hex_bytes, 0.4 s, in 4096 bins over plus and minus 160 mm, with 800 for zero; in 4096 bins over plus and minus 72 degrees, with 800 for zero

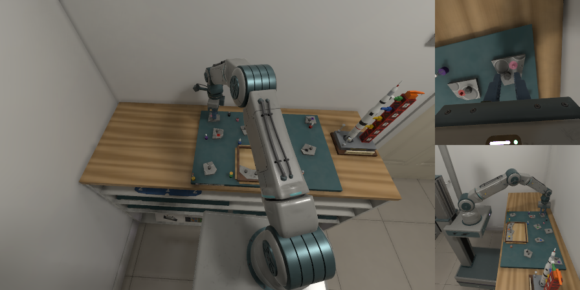R -12 701 682, 0 100 -1, 19 1 98, 24. Base. Camera 756, 0 82 57, 100 0 0

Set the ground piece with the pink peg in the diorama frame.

801803884800800800C90800800800
